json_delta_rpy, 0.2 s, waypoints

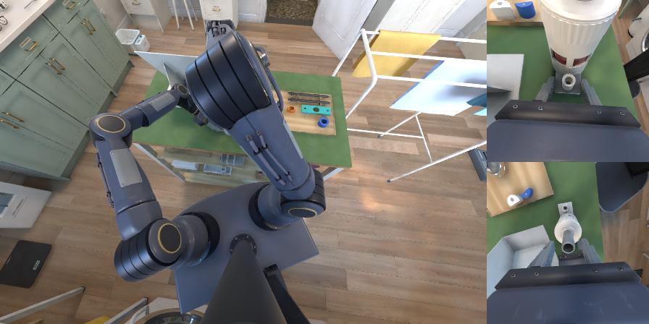R 490 -123 204, 0 0 -100, -79 62 0, 53. L 524 -71 18, -39 -59 -70, -83 55 0, 51. Base. Camera 28 -19 698, 36 -13 -92, -34 -94 0

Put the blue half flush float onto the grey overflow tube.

{"right": {"position": {"x": -26.7, "y": -86.8, "z": 1.9}, "rotation": {"roll": 0.1, "pitch": 0.2, "yaw": 12.4}, "grip": 0.62}, "left": {"position": {"x": 0.0, "y": -0.2, "z": -1.6}, "rotation": {"roll": 0.2, "pitch": -0.3, "yaw": 0.3}, "grip": 0.38}, "base": {"forward": 0.5, "left": 0.1, "turn_left": 0.0}}
